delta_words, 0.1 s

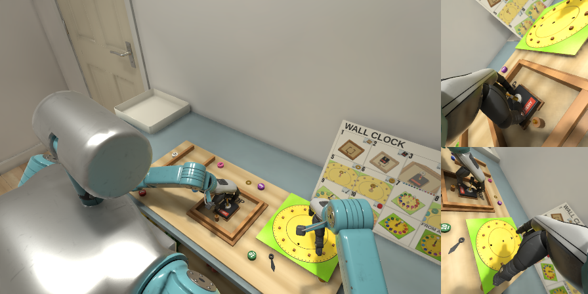R 221 652 451, 0 100 0, 9 0 100, 72, tips 15 -12 123, 16 105 124, 6 44 75. L -10 772 641, 0 100 1, -81 0 -58, 9, tips 18 -30 107, 18 -62 108, 6 -45 63. Base. Camera 801, -3 62 78, 100 4 0

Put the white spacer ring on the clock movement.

R right 5 down 3 away 3 cw 2 close 7t500506501i500493501m500500500 L down 1 close 9t500498499i501503498m500500500
